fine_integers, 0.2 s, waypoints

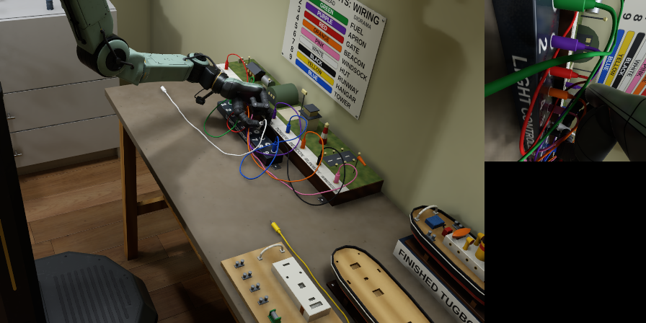R 612 -38 64, 7 -89 -45, 100 3 8, 0, tips 21 44 128, 26 66 131, 8 54 76, -13 51 68. Base. Camera -91 -1141 916, 41 69 -60, 89 -44 10
61176,-3838,6403,15314,15063,-8584,0,2109,4383,12764,2582,6637,13078,837,5393,7618,-1339,5132,6761,0,0,0

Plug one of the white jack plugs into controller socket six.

61162,-3853,5856,15317,15066,-8579,31,2449,6040,11936,2794,4936,12012,840,5395,7610,-1336,5093,6781,10,-1,4
